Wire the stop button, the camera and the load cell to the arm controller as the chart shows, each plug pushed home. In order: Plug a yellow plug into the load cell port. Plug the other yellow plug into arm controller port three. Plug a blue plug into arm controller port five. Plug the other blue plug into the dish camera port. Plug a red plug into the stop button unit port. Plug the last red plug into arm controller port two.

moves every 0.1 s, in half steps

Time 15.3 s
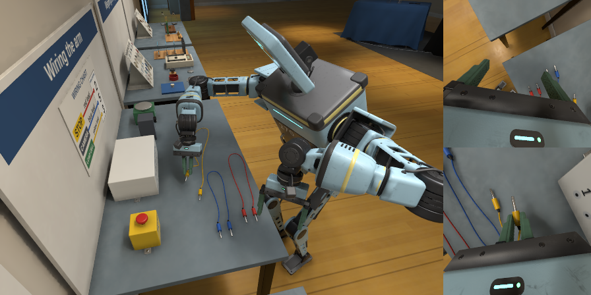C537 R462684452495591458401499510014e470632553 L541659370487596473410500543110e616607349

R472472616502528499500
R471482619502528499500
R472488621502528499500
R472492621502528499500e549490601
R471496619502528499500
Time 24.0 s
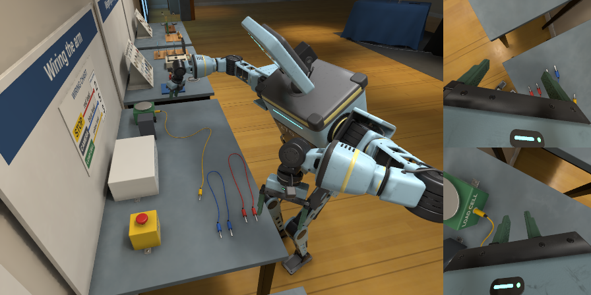C537 R421676613469591526564500577031e515628613 L541659370487596473410500543110e616608349

R556494546500566500500e519504511
R556498546502568499500e515502508
R555502544502568499500
R555502544502566499500
R557502543502566499500
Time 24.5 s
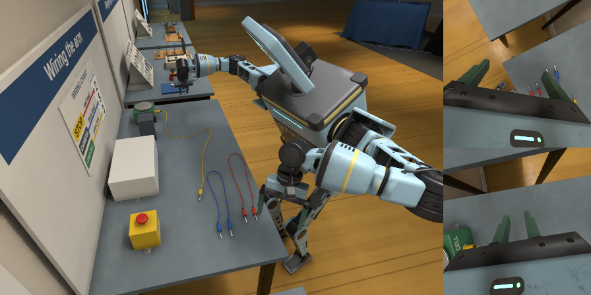C537 R436676626489591539597500526031e519629615 L541659370487595473410500543110e616607349

R557504543502566499500
R557504543502566499500
R556506542502566499500
R555506540500566500500
R555506540500566500500e506506504
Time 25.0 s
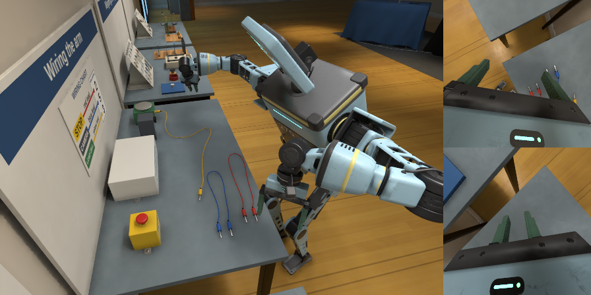C537 R451677637514591538594500465031e521628616 L541659370487595473410500543110e616607349

R555508540502566499500e504508503
R554510538502566499500e504506503
R553510536502566499500
R553510536502566499500
R553512534502566499500
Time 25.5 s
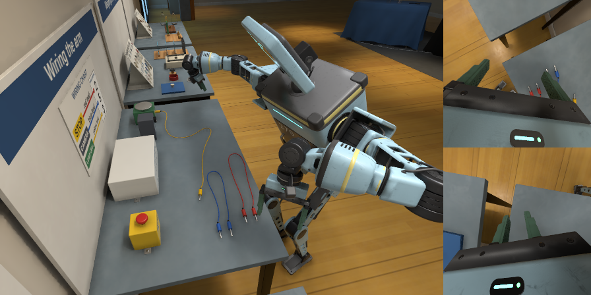C537 R465680648534591523556500417031e522629617 L541659370487595473410500543110e616607349

R551514535502566499500
R548516534502566499500
R547520533502564499500
R544524530502562499500
R537528526500554500500
